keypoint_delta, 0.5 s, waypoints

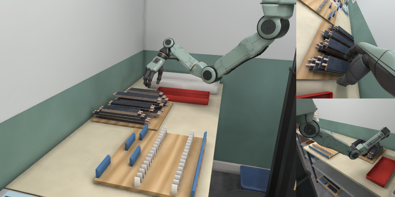R 42 483 1687, -14 98 12, -65 0 -76, 78, tips 20 7 149, 30 104 150, 8 104 150, -13 48 80. Base. Camera 1443, 1 33 94, 100 -2 0

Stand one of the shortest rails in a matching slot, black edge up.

R461528507442496504509495476t500502500i500499500m500499500r500500500
